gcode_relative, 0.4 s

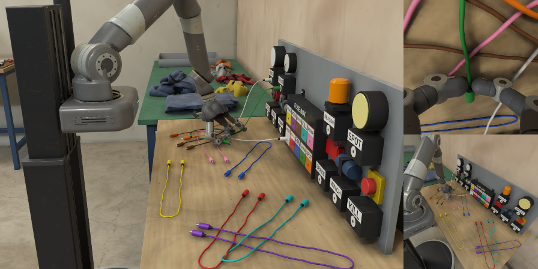R 477 315 5, 29 -17 -94, 65 75 6, 4, tips 0 -16 157, 30 124 157, 0 11 160, -30 125 157. Base. Camera 294 -1254 573, 6 95 -32, 100 -7 -1

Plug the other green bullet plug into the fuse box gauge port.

G91 G1 X-3.3 Y1.8 Z8.2 A0.0 B0.0 C0.0 S0.0
M100 (thumb) 0.0 6.9 -4.4
M100 (index) 0.0 -6.9 4.8
M100 (middle) 0.0 -10.7 -7.4
M100 (ring) 0.0 -9.9 7.4
